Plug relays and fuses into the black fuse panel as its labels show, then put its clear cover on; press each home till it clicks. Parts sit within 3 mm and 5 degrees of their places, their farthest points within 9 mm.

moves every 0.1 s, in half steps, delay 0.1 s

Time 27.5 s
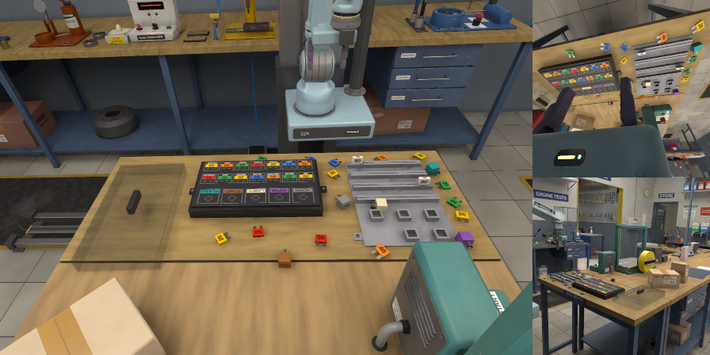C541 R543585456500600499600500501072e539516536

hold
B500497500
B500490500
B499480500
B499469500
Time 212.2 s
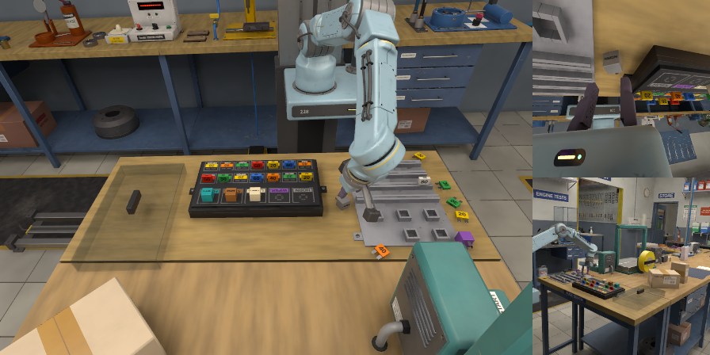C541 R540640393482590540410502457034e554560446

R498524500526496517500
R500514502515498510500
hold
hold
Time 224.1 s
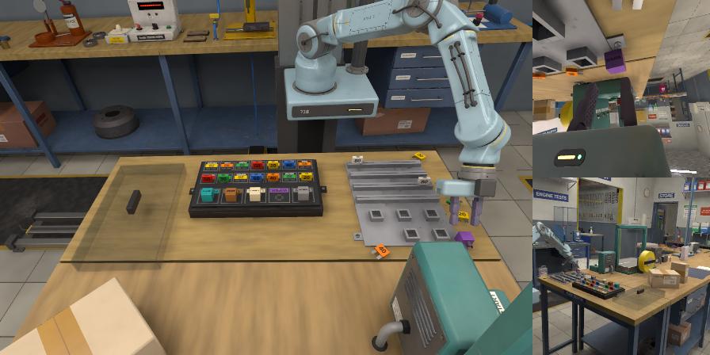C541 R608641368494582444600506498034e595558465

R506506499
hold
hold
hold
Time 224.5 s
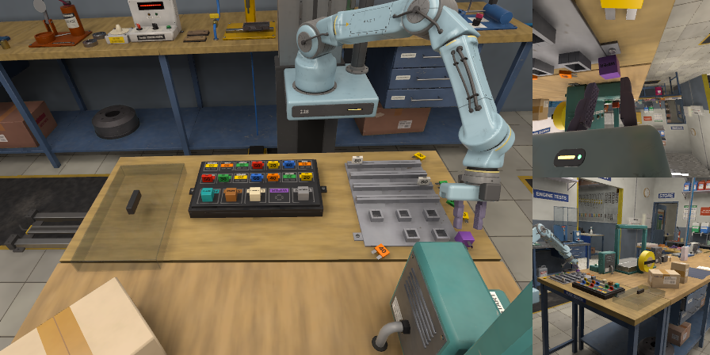C541 R609642368494582444600506499034e595559464

R500510496498498500500
R499520492496498500500
R499522492
R499516492
R499512494
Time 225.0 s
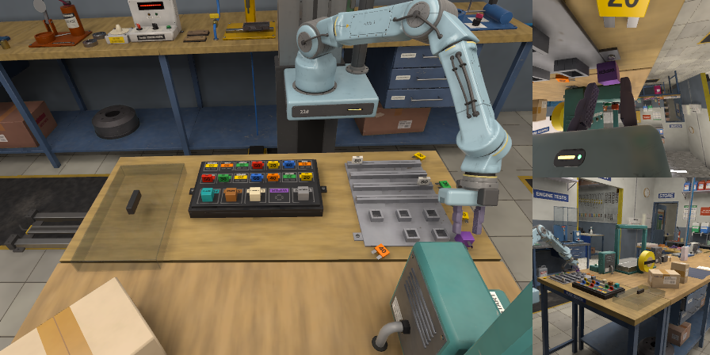C541 R609646366495581442600506500034e595562463

R498508498
R500504500
hold
R500502500500500498482
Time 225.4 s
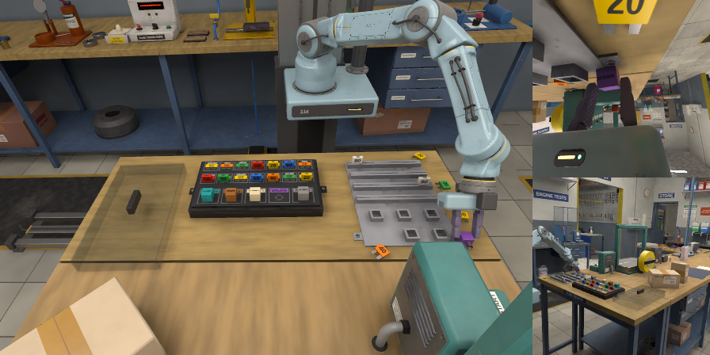C541 R609647365495581442600506500034e595563462

R500500500
hold
hold
hold
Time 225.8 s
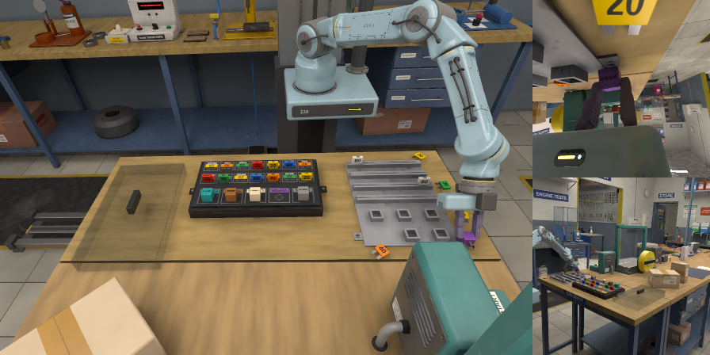C541 R609647365495582442600505499026e595563462

hold
R500478500
R500460500498506496500
R500468500497536476500
R500490500495570451500
